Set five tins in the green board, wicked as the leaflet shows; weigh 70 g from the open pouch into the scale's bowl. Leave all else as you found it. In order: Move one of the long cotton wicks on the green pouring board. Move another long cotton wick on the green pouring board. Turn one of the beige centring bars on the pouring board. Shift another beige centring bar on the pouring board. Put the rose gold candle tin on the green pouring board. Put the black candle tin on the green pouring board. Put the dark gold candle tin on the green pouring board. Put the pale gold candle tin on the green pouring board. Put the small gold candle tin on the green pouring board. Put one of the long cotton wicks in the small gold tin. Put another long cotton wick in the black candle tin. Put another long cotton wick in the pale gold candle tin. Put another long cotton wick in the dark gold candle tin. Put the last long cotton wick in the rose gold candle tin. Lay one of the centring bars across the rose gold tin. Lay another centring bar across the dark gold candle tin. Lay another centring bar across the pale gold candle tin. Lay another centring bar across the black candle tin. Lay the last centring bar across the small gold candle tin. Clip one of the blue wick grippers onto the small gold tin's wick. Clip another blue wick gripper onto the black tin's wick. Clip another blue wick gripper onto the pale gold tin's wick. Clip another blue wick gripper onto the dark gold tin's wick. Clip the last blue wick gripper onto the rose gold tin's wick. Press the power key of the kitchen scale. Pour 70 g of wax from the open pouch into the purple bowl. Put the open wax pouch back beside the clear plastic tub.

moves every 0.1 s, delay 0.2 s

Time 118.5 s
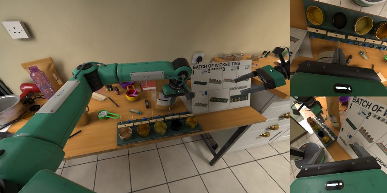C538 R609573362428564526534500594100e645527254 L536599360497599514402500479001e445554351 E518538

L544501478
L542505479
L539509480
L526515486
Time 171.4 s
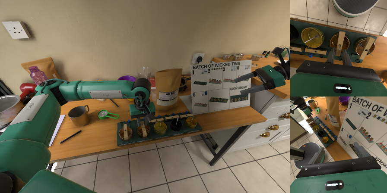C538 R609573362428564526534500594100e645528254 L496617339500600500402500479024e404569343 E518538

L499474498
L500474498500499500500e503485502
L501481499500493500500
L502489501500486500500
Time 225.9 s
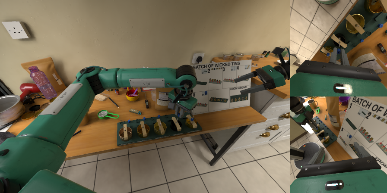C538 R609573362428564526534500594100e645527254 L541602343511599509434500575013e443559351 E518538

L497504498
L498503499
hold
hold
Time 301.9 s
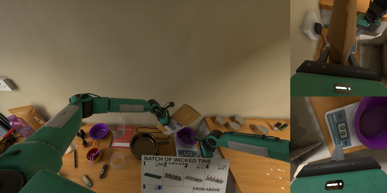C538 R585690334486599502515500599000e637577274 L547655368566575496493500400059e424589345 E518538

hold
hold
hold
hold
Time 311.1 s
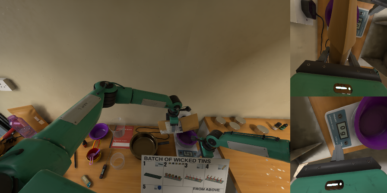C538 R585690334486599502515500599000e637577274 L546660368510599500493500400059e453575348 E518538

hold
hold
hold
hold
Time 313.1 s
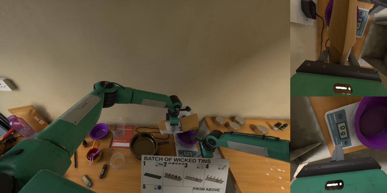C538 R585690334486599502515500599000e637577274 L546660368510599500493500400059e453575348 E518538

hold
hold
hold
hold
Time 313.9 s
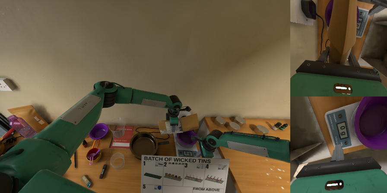C538 R585690334486599502515500599000e637577274 L546660368510599500493500400059e453575348 E518538

hold
hold
hold
hold
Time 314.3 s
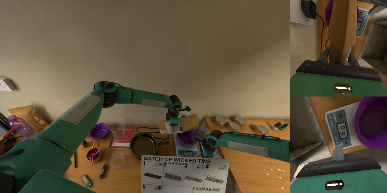C538 R585690334486599502515500599000e637577274 L546660368510599500493500400059e453575348 E518538

hold
hold
hold
hold
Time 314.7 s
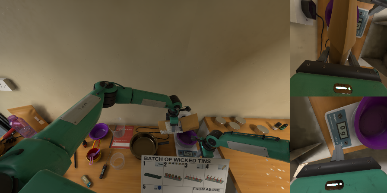C538 R585690334486599502515500599000e637577274 L546660368510599500493500400059e453575348 E518538

hold
hold
hold
hold
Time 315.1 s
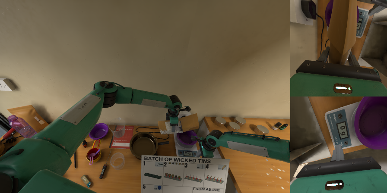C538 R585690334486599502515500599000e637577274 L546660368510599500493500400059e453575348 E518538

hold
hold
hold
hold
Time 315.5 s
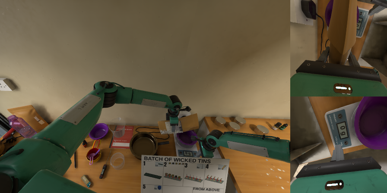C538 R585690334486599502515500599000e637577274 L546660368510599500493500400059e453575348 E518538

hold
hold
hold
hold
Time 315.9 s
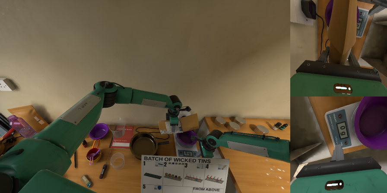C538 R585690334486599502515500599000e637577274 L546660368510599500493500400059e453575348 E518538

hold
hold
hold
hold
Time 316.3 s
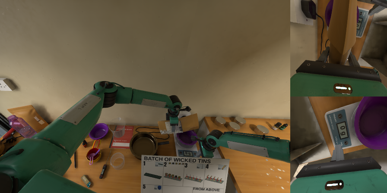C538 R585690334486599502515500599000e637577274 L546660368510599500493500400059e453575348 E518538

hold
hold
hold
hold
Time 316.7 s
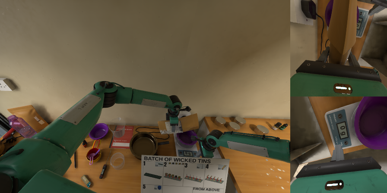C538 R585690334486599502515500599000e637577274 L546660368510599500493500400059e453575348 E518538

hold
hold
hold
hold
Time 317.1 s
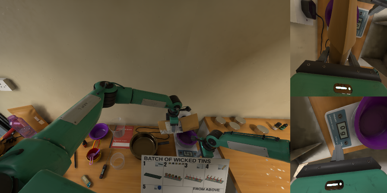C538 R585690334486599502515500599000e637577274 L546660368510599500493500400059e453575348 E518538

hold
hold
L499500498500500504500
L500502497500500508500
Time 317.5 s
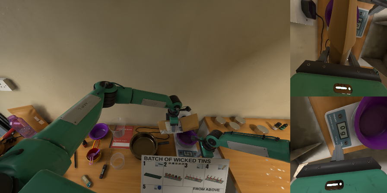C538 R585690334486599502515500599000e637577274 L546660368510599499493500400059e453575348 E518538

L502501495501500510500
L502498496501500510500
L501497496501500510500
L501497497501500510500
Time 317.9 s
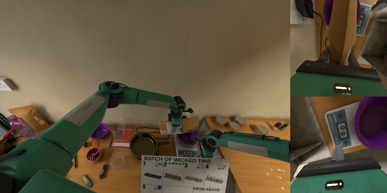C538 R585690334486599502515500599000e637577274 L547661367498600500493500400059e462574347 E518538

L501497497501500509500
L500497497501500507500
L500497497501500506500
L499496498500500506500
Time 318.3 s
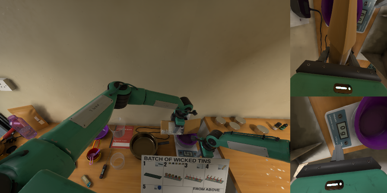C538 R585690334486599502515500599000e637577274 L548661366486599501493500400058e469574345 E518538

L499496499500499505500
L499496499500499504500
hold
hold
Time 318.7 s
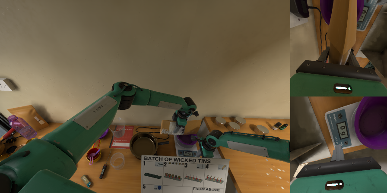C538 R585690334486599502515500599000e637577274 L548660366479598501494500400058e474573344 E518538

hold
L498498499501500501500
hold
R498498499
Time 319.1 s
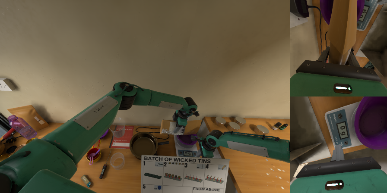C538 R585690334486599502515500599000e637577274 L548660366478597502494500400058e475573343 E518538

hold
hold
hold
hold
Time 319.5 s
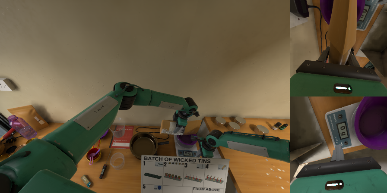C538 R585690334486599502515500599000e637577274 L548660366477597502494500400058e475573343 E518538

hold
hold
hold
hold
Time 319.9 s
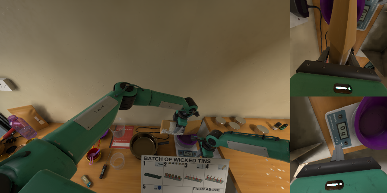C538 R585690334486599502515500599000e637577274 L548660366477597502494500400058e475573343 E518538

hold
hold
hold
hold
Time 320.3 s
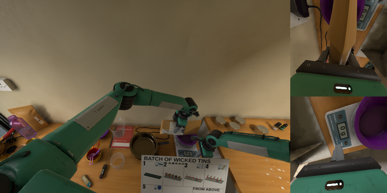C538 R585690334486599502515500599000e637577274 L548660366477597502494500400058e475573343 E518538

hold
hold
hold
hold
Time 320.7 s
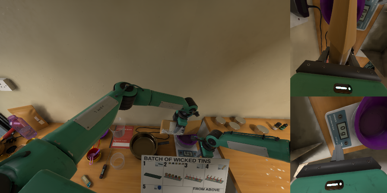C538 R585690334486599502515500599000e637577274 L548660366477597502494500400058e475573343 E518538

hold
hold
hold
hold
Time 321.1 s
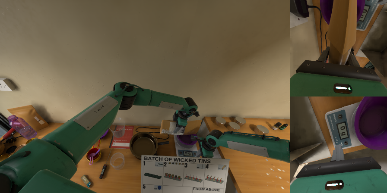C538 R585690334486599502515500599000e637577274 L548660366477597502494500400058e475573343 E518538

hold
hold
hold
hold
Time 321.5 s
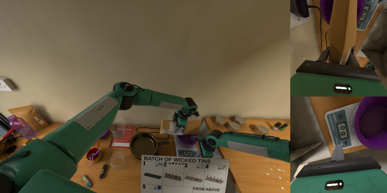C538 R585690334486599502515500599000e637577274 L548660366477597502494500400058e475573343 E518538

hold
hold
hold
hold
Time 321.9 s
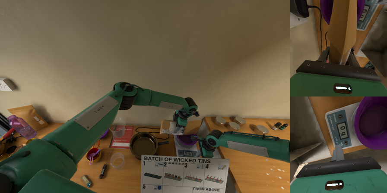C538 R585690334486599502515500599000e637577274 L548660366477597502494500400058e475573343 E518538

hold
hold
hold
hold
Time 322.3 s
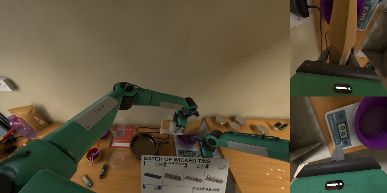C538 R585690334486599502515500599000e637577274 L548660366477597502494500400058e475573343 E518538

hold
hold
hold
hold
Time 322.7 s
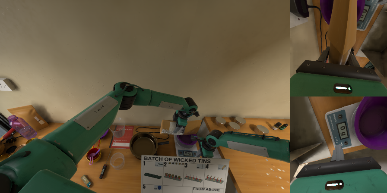C538 R585690334486599502515500599000e637577274 L548660366477597502494500400058e475573343 E518538

hold
hold
hold
hold
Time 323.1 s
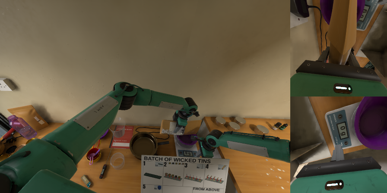C538 R585690334486599502515500599000e637577274 L548660366477597502494500400058e475573343 E518538

hold
hold
hold
hold
